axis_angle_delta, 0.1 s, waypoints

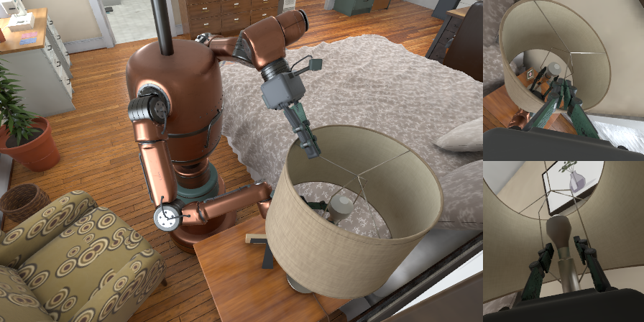R 710 -418 480, 70 -32 64, -41 -91 -1, 52. L 607 -384 674, 61 -39 -69, -24 -92 31, 3. Camera 581 -831 1079, -21 65 -73, 95 32 1

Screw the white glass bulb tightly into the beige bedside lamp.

right position: 0.0 0.1 0.1; rotation: -0.10 0.05 0.99 2.2; gripper: 2.8
left position: 0.0 0.0 0.0; rotation: 0.12 -0.04 0.99 0.8; gripper: 0.0
